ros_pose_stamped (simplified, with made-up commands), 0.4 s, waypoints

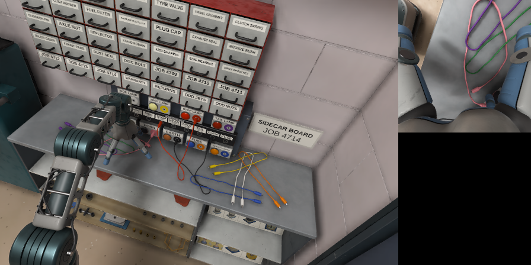R 701 191 766, 7 -2 -100, 97 -22 7, 160, tips 0 -125 136, 124 0 137, 0 94 158, -126 0 136. Base. Camera 41 -232 1644, 71 12 -70, 30 -94 14
pose: {position: {x: 0.7010, y: 0.1915, z: 0.7659}, orientation: {x: 0.780, y: 0.625, z: 0.022, w: 0.028}}
gripper: {position: 0.1604}
thumb: {thumb_x: 0.0000, thumb_y: -0.1251, thumb_z: 0.1365}
index: {index_x: 0.1241, index_y: 0.0000, index_z: 0.1373}
middle: {middle_x: 0.0000, middle_y: 0.0935, middle_z: 0.1576}
ring: {ring_x: -0.1257, ring_y: 0.0000, ring_z: 0.1365}
base: {forward: 0.0000, left: 0.0000, turn_left: 0.000}

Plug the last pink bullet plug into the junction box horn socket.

pose: {position: {x: 0.7159, y: 0.1897, z: 0.7350}, orientation: {x: 0.780, y: 0.625, z: 0.022, w: 0.028}}
thumb: {thumb_x: 0.0000, thumb_y: -0.1253, thumb_z: 0.1361}
index: {index_x: 0.1252, index_y: 0.0000, index_z: 0.1363}
middle: {middle_x: 0.0000, middle_y: 0.0926, middle_z: 0.1578}
ring: {ring_x: -0.1272, ring_y: 0.0000, ring_z: 0.1345}
